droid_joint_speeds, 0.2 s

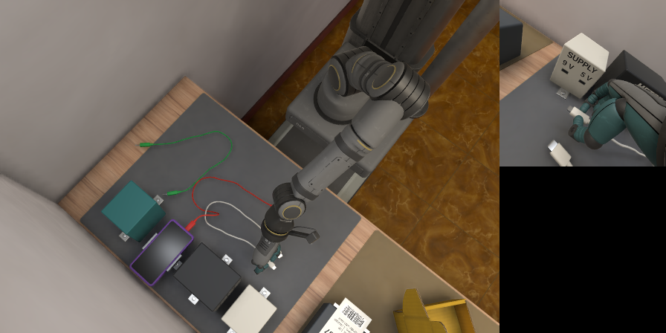R joints -59 33 -54 112 76 22 -38, 533 128 46, 1 24 -97, 99 -11 -2, 2, tips 16 28 90, 15 48 92, 5 38 53. Torso joints 517. Base. Camera 649 143 1158, -24 -18 -96, -64 77 1

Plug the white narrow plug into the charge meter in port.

[-0.65, 0.87, -0.84, -0.16, -0.55, 0.41, 1.77, 1.00, 0.005, 0.015, -0.010, 0.006, -0.015, -0.010, 0.000, 0.000, 0.000, 0.001, 0.000, 0.000, 0.00]
